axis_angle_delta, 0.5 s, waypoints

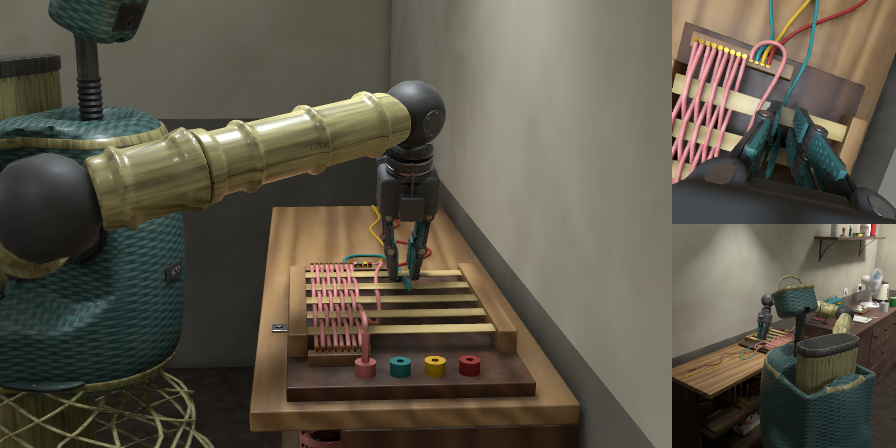R 674 -187 64, -10 25 -96, 93 36 0, 18. Base. Camera 925 -1334 432, -28 92 -26, 96 29 0

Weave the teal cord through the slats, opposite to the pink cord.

position: -0.1 -0.1 0.2; rotation: 0.95 0.30 -0.01 1.0; gripper: 0.0
base: 0.0 0.0 0.0
